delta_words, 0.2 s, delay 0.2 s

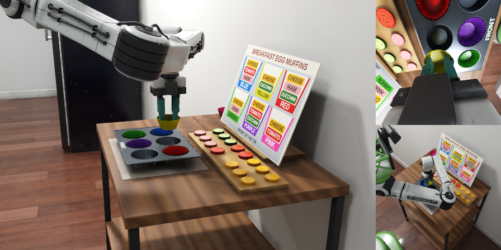R -56 350 1162, 0 100 0, -96 0 -29, 30. Base. Camera 442, 0 31 95, 100 0 0

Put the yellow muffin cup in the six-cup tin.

R right 1 down 15 near 40 tipaway 0 open 2 B500500500
